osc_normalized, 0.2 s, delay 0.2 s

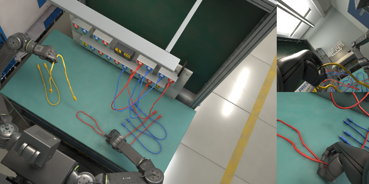R 371 -157 1, -36 33 -87, 93 2 -37, 0, tips 14 29 92, 17 43 90, 6 38 53, -8 36 47, -18 35 43. L 464 210 416, 10 -73 -68, -14 66 -73, 0, tips 15 -38 89, 15 -51 90, 5 -38 53, -9 -36 47, -18 -35 43. Base. Camera 16 -312 1710, 38 8 -92, 49 -86 13

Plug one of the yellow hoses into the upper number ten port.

[0.000, 0.000, 0.000, 0.000, 0.000, 0.000, 0.37, -0.005, -0.094, -0.002, -0.012, 0.101, 0.006, 0.000, 0.002, 0.014, 0.000, -0.001, 0.008, 0.003, -0.006, 0.009, -0.019, -0.202, 0.002, 0.000, 0.000, 0.000, 1.00, 0.000, 0.000, 0.000, 0.000, 0.000, 0.000, 0.000, 0.000, 0.000, 0.000, 0.000, 0.000, 0.000, 0.000, 0.000, 0.000, 0.000, 0.000]
